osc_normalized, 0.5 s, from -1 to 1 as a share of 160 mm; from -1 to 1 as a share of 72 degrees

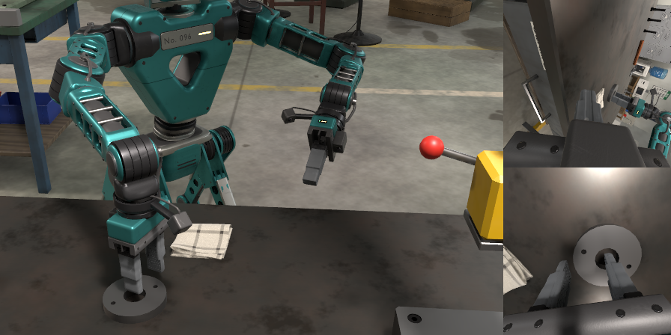R 594 -445 36, 0 0 -100, 40 -92 0, 50. L 574 -43 61, 39 -75 -53, 25 -47 85, 0. Camera 1272 -801 619, -67 58 -46, 65 76 0

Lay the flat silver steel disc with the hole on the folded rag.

[-0.002, 0.000, -0.123, 0.000, 0.000, 0.000, -0.06, 0.000, 0.000, 0.000, 0.000, 0.000, 0.000, 1.00]
